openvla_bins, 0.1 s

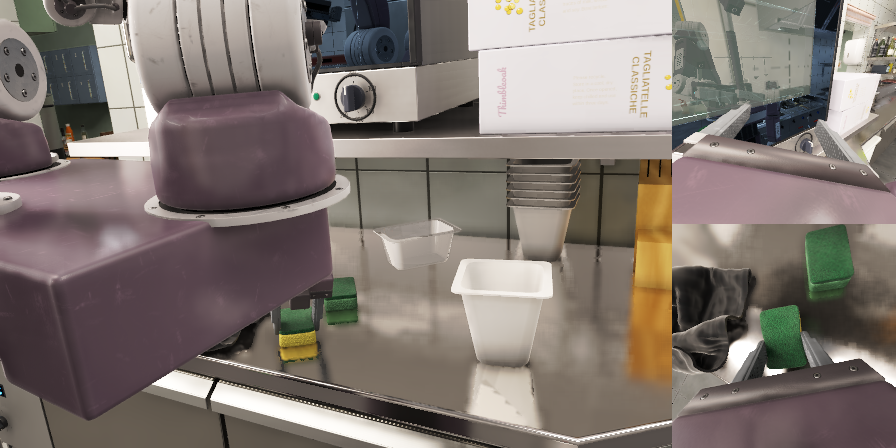R -70 178 997, -6 71 70, 99 -7 15, 57. L -136 -349 883, 88 -13 45, 46 45 -77, 110. Camera 469, -8 -96 -28

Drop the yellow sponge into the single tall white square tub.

128 128 128 128 128 128 112 128 128 128 128 128 128 255
